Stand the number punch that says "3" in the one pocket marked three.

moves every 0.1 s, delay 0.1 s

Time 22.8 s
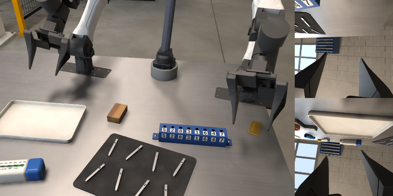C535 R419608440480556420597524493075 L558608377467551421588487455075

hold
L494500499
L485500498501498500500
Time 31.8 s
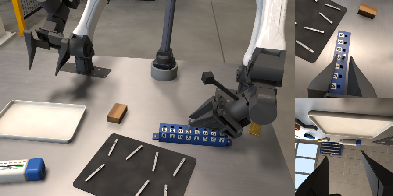C535 R419608440480556420597524493075 L527624400430571508512500599030

L500500499500500500504
L500493499
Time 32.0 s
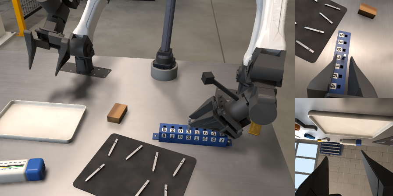C535 R419608440480556420597524493075 L527624400430571508512500599034

L502483498500500500508
L507470497
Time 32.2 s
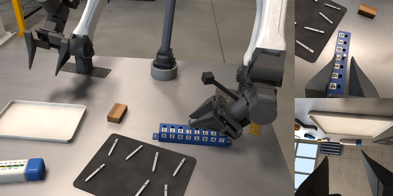C535 R419608440480556420597524493075 L527622400430571508511500599042

L513462497500501500503
L515463498
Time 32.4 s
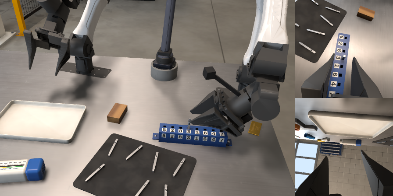C535 R419608440480556420597524493075 L528618399430571508511500599042

L513471500500500500500
L509483501
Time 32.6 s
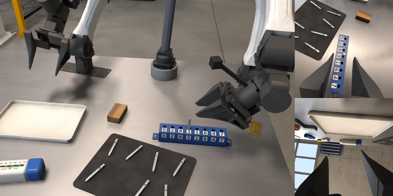C535 R419608440480556420597524493075 L532610398431571508512500599045

L504492501
hold
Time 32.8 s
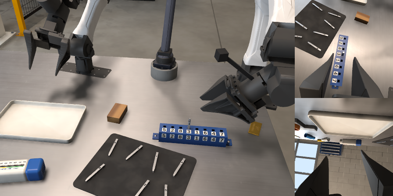C535 R419608440480556420597524493075 L533607399431572508511500599045

hold
hold
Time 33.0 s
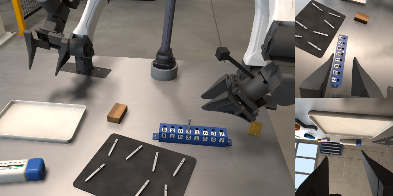C535 R419608440480556420597524493075 L533607399431572508511500599045

hold
hold
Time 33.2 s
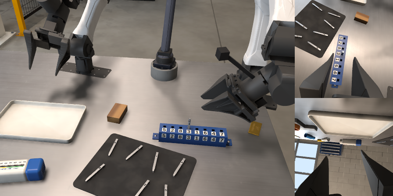C535 R419608440480556420597524493075 L533607399431572508511500599045

hold
hold
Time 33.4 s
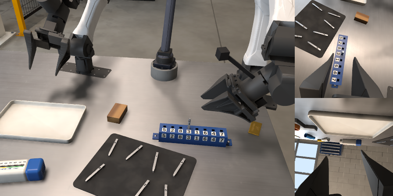C535 R419608440480556420597524493075 L533607399431572508511500599045

hold
hold
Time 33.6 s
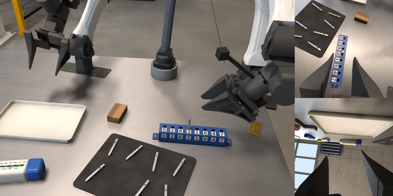C535 R419608440480556420597524493075 L533607399431572508511500599045

done
